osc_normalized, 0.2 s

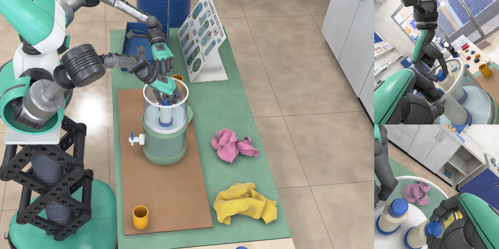R 457 -28 326, 1 1 -100, 100 -2 1, 21, tips 14 29 124, 23 65 125, 6 66 125, -10 43 56, -22 42 51. L 444 93 327, 8 -47 -88, -15 87 -47, 0, tips 14 -41 123, 22 -52 125, 6 -53 125, -10 -43 56, -22 -42 51. Base. Camera 347 -1291 1536, 11 68 -72, 99 -10 5

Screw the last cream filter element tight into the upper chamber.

[0.001, -0.007, -0.003, 0.004, 0.008, -0.536, 0.87, 0.000, 0.000, 0.000, 0.000, 0.000, 0.000, 0.000, 0.000, 0.000, 0.000, 0.000, 0.000, 0.000, 0.000, 0.000, 0.000, 0.000, 0.000, 0.000, 0.000, 0.000, 1.00, 0.000, 0.000, 0.000, -0.008, 0.011, -0.007, 0.000, 0.000, 0.000, 0.000, 0.000, 0.000, 0.000, 0.000, 0.000, 0.000, 0.000, 0.000]
